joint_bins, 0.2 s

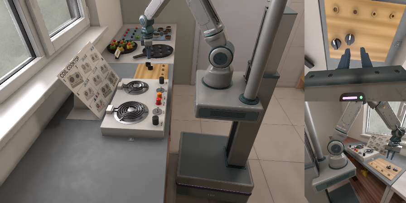R joints 12 26 -18 111 11 45 -51, 478 -203 113, 0 1 -100, -25 97 1, 24. Torso joints 484. Base. Camera 214 989 668, 17 -78 -60, -98 -18 -4

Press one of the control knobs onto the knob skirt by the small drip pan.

145 147 132 107 131 130 110 56 128 128 128 128
